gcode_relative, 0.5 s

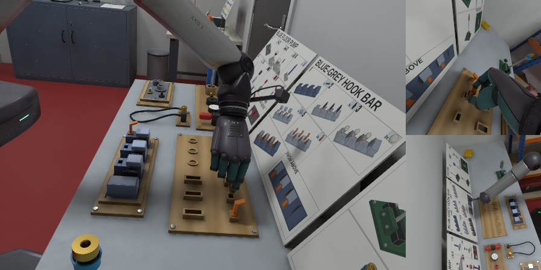R 618 104 45, 0 0 -100, 22 -98 0, 0, tips 15 36 124, 16 58 125, 7 44 69, -10 40 61, -21 40 55. Camera 626 -427 424, -14 87 -47, 97 21 10

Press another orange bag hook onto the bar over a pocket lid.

G91 G1 X-88.3 Y23.3 Z30.1 A-6.3 B4.8 C0.3 S0.2
M100 (middle) 0.1 0.2 -3.2
M100 (ring) 0.1 0.8 -2.3
M100 (little) -0.5 0.6 -2.2
